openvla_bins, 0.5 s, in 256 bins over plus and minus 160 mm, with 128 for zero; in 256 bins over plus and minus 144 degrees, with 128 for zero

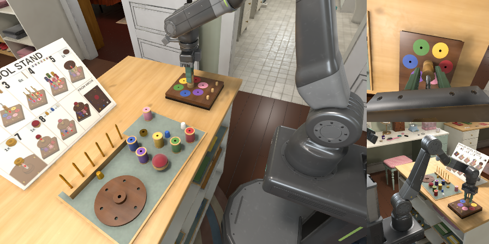R 27 -186 833, 6 70 71, 22 -70 68, 35. Base. Camera 541, -6 -70 -71

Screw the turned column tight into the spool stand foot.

128 128 128 127 117 117 1 128 128 128
